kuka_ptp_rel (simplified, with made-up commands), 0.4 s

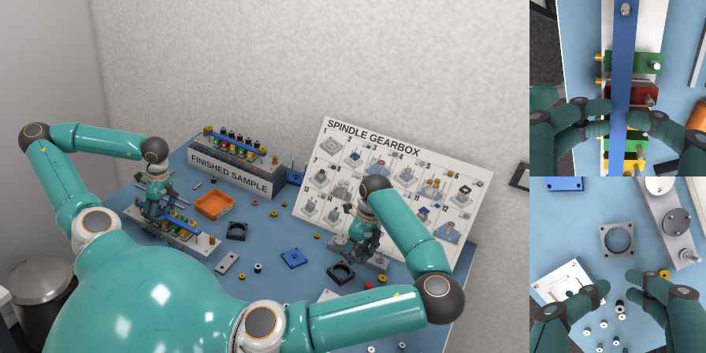R joints 133 87 -91 109 111 -90 75, 477 -276 115, 0 0 -100, 90 -43 0, 16, tips 0 -17 146, 12 16 147, -12 17 147. L joints 116 103 -74 140 -70 85 65, 339 269 67, 0 -2 -100, 100 2 0, 13, tips 0 16 129, 12 -13 130, -12 -13 130. Torso joints 378. Base. Camera -378 -455 1014, 69 38 -62, 53 -85 7

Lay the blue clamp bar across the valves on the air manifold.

R: PTP_REL {A1 -0.01, A2 -0.06, A3 -0.01, A4 -0.06, A5 0.00, A6 0.00, A7 -0.01}
R: GRIP(16.0)
L: PTP_REL {A1 -1.11, A2 -0.11, A3 -0.53, A4 0.35, A5 -1.33, A6 -1.04, A7 0.10}
L: GRIP(0.3)
